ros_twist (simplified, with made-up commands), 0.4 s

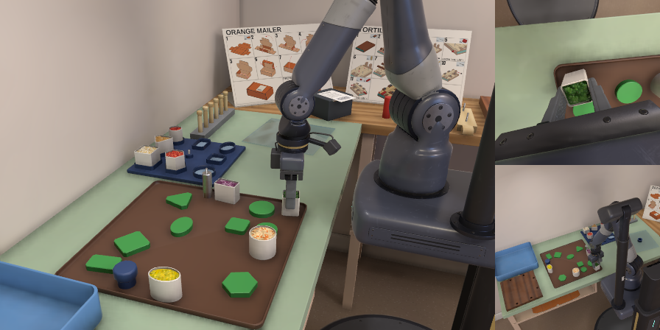R 307 134 42, -1 0 -100, -23 97 0, 37. Base. Camera 112 972 537, 30 -85 -44, -94 -33 0

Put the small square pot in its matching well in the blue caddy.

twist: {linear: {x: 0.036, y: -0.026, z: 0.121}, angular: {x: 0.00, y: 0.00, z: -0.08}}
gripper: {position: 0.024}
cmd_vel: {linear: {x: 0.000, y: 0.000}, angular: {z: 0.000}}
